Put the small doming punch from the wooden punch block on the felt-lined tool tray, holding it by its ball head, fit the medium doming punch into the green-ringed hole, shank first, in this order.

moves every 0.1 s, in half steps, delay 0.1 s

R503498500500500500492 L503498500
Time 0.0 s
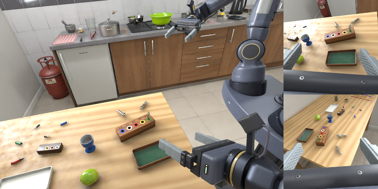C536 R533564443431536437434503575110e635501454 L514586313446536576583536542110e602515291

R499502496
R494506487500500500483
R487516469503500497500
R477526451508498494492
R467538436517498489500
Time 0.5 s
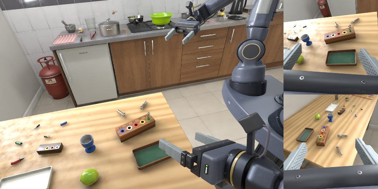C536 R530567437432539438433502574085e633501456 L515586313446536576583536542110e602515291

R462544427523496483491
R460548421526494478500
R458550420527494477492
R458546423527496480500
R460544421526494481500
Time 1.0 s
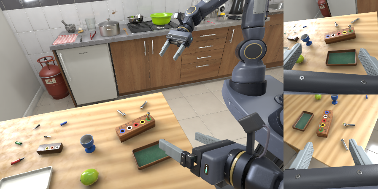C536 R519580416445564447430499571068e617503464 L514586313446536576583536542110e602515291

R459546424526494481492e394512490
R458550423526494478500
R460554421527494477491
R462556427527494477500
R462556430525494477492
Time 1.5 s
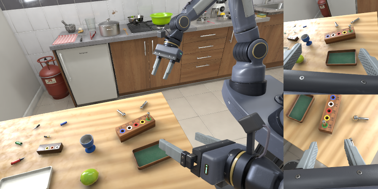C536 R507594396463584461425497566051e589507453 L514586313446536576583536542110e602515291

R463556434522492479500
R469554442519494482493
R476550453515496487500
R480542464509496492500
R485536476505498496500
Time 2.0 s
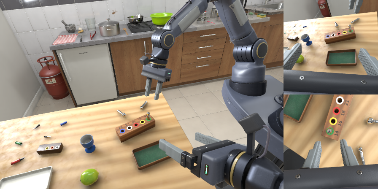C536 R499608381479594474421499562036e569516435 L515586313446536576583536542110e602515291

R491526484
R495518491500500500500
R497510497
hold
hold
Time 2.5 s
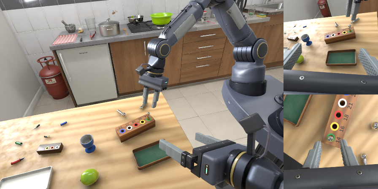C536 R497613379479594474421500561036e566519432 L515586313446536576583536542110e602515291

hold
hold
hold
R504498505
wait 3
R500510497500500500497
R498522494
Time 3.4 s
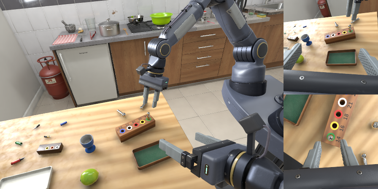C536 R497613379479594474421500561036e566519432 L515586313446536576583536542110e602515291

R495532491
R492536491
R495534491500500500496
R496526495e482520497
R497516497500500500496
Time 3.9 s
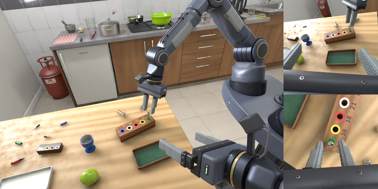C536 R496622376480595474421500561029e561523429 L515586313446536576583536542110e602515291

R499508498
R502502499
hold
R501498502500500500496
R501498502
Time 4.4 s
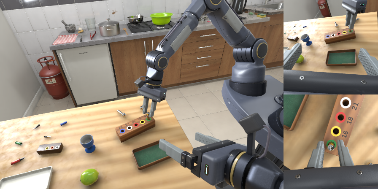C536 R495623376480595475421500561021e560524429 L515586313446536576583536542110e603515291

R501500502500500500496
hold
R503498503498500501496
hold
R501498502500500500497
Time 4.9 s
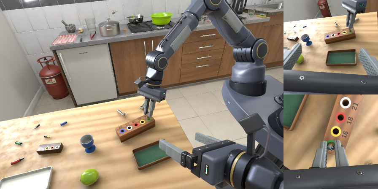C536 R495623376480594474421500561013e560524430 L515586313446536576583536542110e603515291

hold
R501498502500500500497
R501498502500500500497
R501498502500500500497
R501498502500500500497
R501498502500500500497
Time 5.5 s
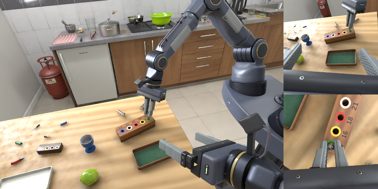C536 R495623376480595475421500561013e560525429 L515586313446536576583536542110e603515291

R501496502498500501497
R504492502498500501497
R504486502500500500497
R501474502500500500497
R500462500
R502448499
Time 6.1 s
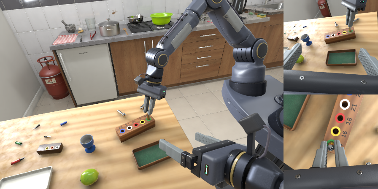C536 R495617376480594474421500561013e562522430 L515586313446536576583536542110e603515291

R501442489
R500452460495500504500
R499470428489502509497
R498484402480502514497e504502455
R496496393476502518497e509502440
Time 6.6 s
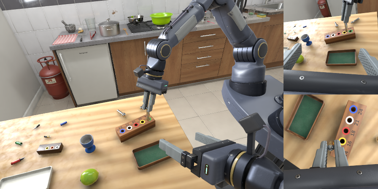C536 R494608362474591467422500562013e565520424 L515586313446536576583536542110e603515291

R497508395474502519500e510506431
R498514399476502521500e505514435
R497520413477502519500e497520447
R498524426480502517500e492526454
R497526447486502512500e488526468
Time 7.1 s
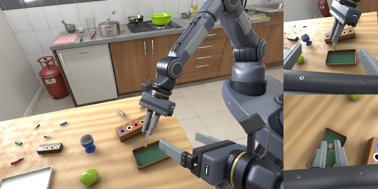C536 R493614335459576450423500564013e566524409 L515586313446536576583536542110e602515291

R500528460491500508500e485528476
R500522482
R500516494497500503500
R503508500498500501497
R504502502500500500497
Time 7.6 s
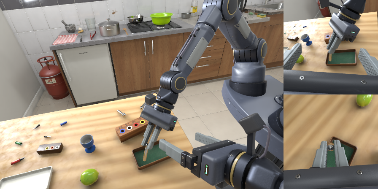C536 R493619331457573448423500563013e564528406 L515586313446536576583536542110e603515291

R501498502500500500497
R501496502500500500497
R501498502500500500497
R501498502498500501497
R501498502498500501497
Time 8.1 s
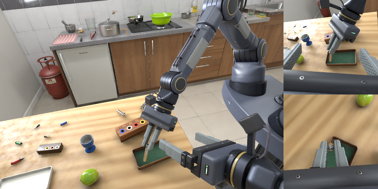C536 R493619331457573448423500564013e564528405 L515586313446536576583536542110e603515291

R501496504500500500497
R503496503500500500497
R501498502500500500497
R501502502500500500497
R503508503500500500497
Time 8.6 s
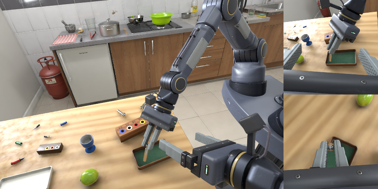C536 R492619331457574448423500564013e563528405 L515586313446536576583536542110e603515291

R504514505500500500497
R504522505
R503524503
R503520503
R505514509502500499500
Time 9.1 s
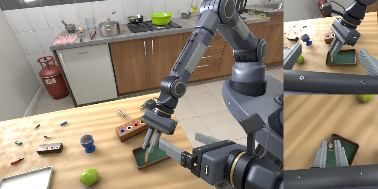C536 R493624332457574448423500564013e561531405 L515586313446536576583536542110e603515291

R510510515505500496500
R517510520509500492500
R522516523512500490500
R521522524514502488500
R519524526514500488500
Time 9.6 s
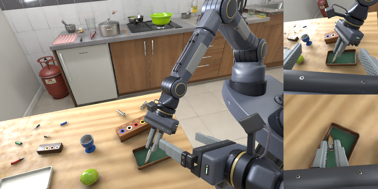C536 R497629337463581455423500564013e563530403 L515586313446536576583536542110e603515291

R517526523514500488500
R516528518514500488500
R513528512514500488500
R509526511514500491500
R506520508510500494500
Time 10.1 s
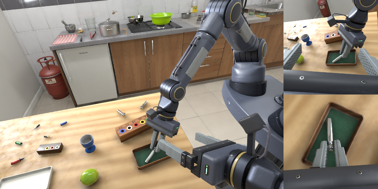C536 R500636340471589465423500564013e564532398 L515586313446536576583536542110e603515291

R504512505506500495500
R503506503
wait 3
R501498502500500500511
hold
hold
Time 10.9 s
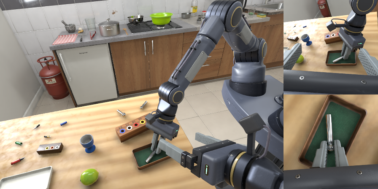C536 R500638341473591467423500564013e564534396 L515586313446536576583536542110e603515291

hold
hold
hold
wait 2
R501484502
R501468507
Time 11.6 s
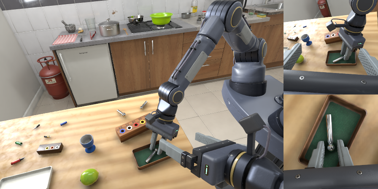C536 R500637341473591467423500564024e564533396 L515586313446536576583536542110e603515291

R498450528500498500500
R494440555502496499503
R487446584503494497500
R484460602506492498504
R484474611506490498500
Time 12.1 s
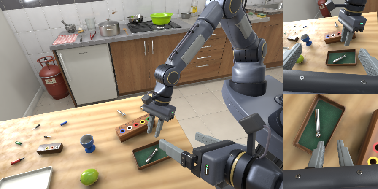C536 R498625357476592468420500561026e566524409 L515586313446536576583536542110e603515291

R483478616505488496505e484484587
R483486616505488496500e486492585
R482492615505490496500e488496576
R483496614505490496500
R482500609503490497504
